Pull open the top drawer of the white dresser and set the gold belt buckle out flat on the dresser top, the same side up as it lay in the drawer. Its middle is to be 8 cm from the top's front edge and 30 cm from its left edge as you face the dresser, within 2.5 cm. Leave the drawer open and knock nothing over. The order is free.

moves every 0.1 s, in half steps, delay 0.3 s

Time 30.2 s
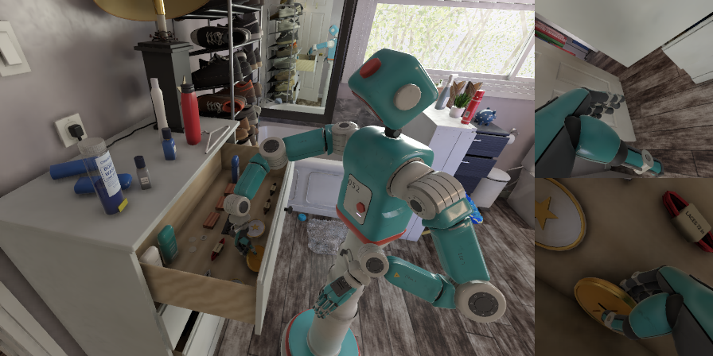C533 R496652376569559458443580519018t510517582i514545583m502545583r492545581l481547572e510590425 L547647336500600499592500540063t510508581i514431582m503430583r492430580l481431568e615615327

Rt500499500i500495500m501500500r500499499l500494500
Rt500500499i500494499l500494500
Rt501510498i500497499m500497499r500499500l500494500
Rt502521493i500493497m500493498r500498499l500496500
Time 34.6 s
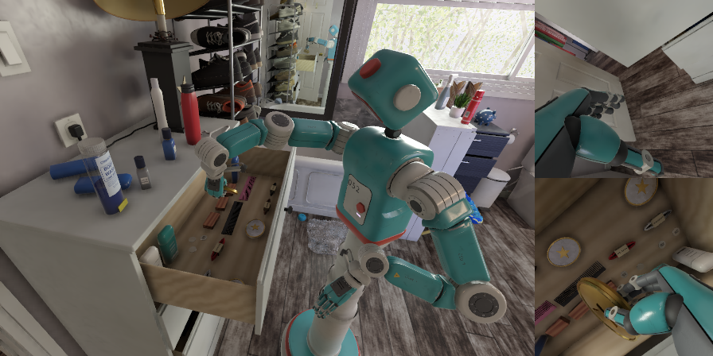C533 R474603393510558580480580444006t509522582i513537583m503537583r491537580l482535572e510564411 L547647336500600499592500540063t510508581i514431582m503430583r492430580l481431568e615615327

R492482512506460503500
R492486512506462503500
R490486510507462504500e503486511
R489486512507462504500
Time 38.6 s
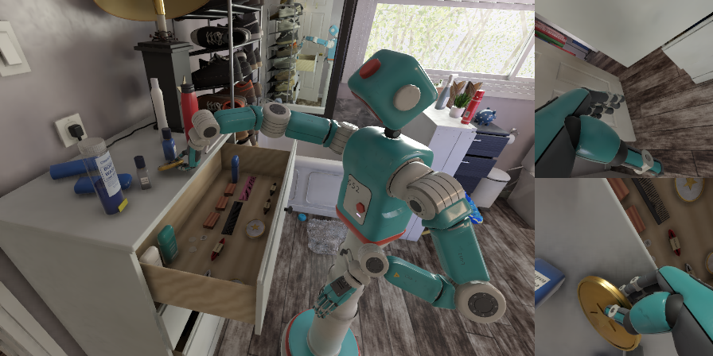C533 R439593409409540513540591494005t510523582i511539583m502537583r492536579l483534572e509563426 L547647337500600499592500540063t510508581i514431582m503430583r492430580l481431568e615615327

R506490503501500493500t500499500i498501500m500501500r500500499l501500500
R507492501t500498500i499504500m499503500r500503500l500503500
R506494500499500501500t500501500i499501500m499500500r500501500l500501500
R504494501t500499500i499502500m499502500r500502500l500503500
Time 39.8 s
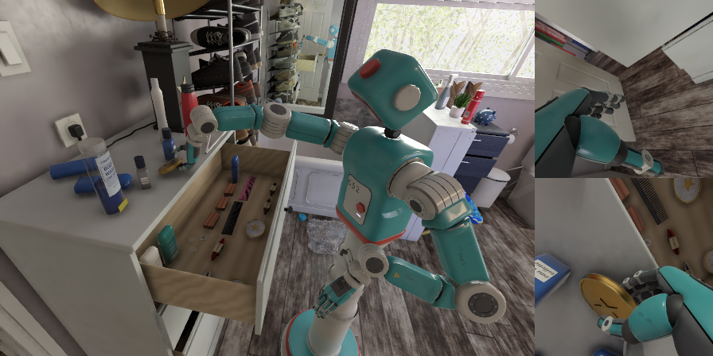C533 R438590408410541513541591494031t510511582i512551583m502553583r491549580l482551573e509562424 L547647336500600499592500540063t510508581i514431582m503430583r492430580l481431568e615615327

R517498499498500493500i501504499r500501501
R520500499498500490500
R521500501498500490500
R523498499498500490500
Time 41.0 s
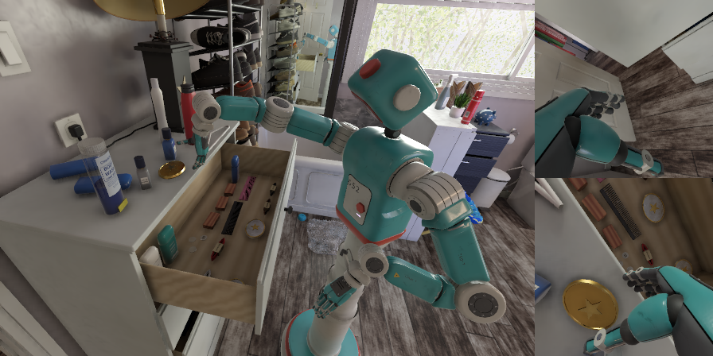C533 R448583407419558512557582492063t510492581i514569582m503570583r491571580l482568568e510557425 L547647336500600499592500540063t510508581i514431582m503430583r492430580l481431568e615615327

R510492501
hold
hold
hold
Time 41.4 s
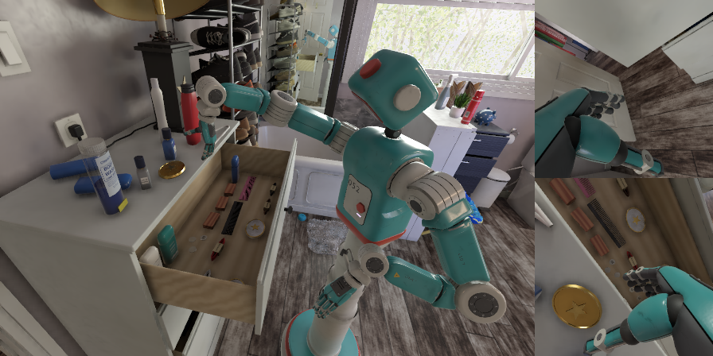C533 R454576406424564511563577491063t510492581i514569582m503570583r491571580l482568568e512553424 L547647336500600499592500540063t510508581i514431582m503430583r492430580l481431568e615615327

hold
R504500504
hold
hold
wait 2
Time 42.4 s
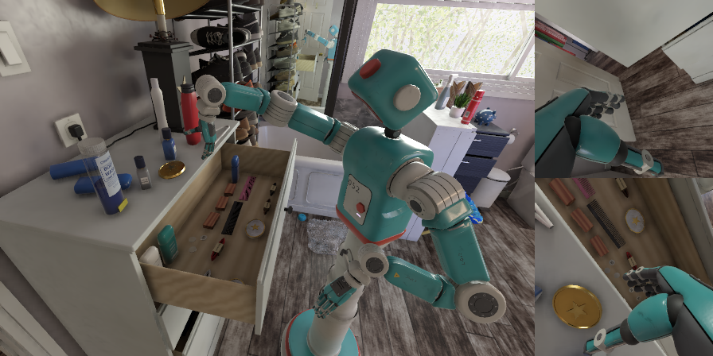C533 R454576406424564511564577491063t510492581i514569582m503570583r491571580l482568568e512553424 L547647336500600499592500540063t510508581i514431582m503430583r492430580l481431568e615615327

hold
hold
hold
hold
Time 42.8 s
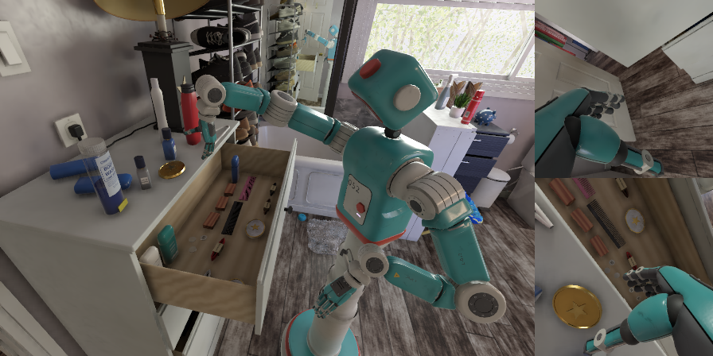C533 R454576406424564511564577491063t510492581i514569582m503570583r491571580l482568568e512553424 L547647336500600499592500540063t510508581i514431582m503430583r492430580l481431568e615615327

done
